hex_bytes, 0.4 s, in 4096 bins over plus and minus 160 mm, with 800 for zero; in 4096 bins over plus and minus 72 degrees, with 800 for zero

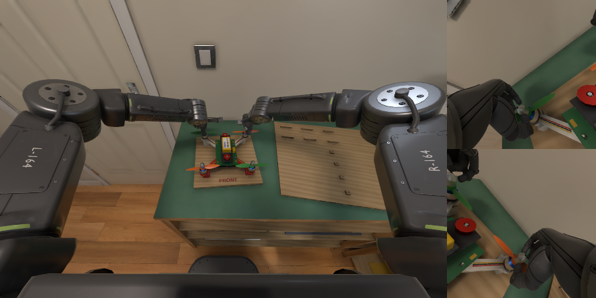R 104 473 507, 1 100 -1, -19 1 98, 12, tips 14 22 91, 14 57 92, 5 36 62, -8 34 55, -18 33 50. L -91 472 500, 0 100 0, 16 0 -99, 12, tips 15 -22 90, 14 -57 92, 5 -36 62, -8 -34 55, -18 -33 50. Base. Head 0 50. Camera 564, 0 77 64, 100 0 0

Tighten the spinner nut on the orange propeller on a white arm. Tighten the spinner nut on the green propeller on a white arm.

80380F7FB8027FC513D878008008008008008008008008008008008008008008008067FE8077FF8057FEDA9800800800800800800800800800800800800800800800800800800800800
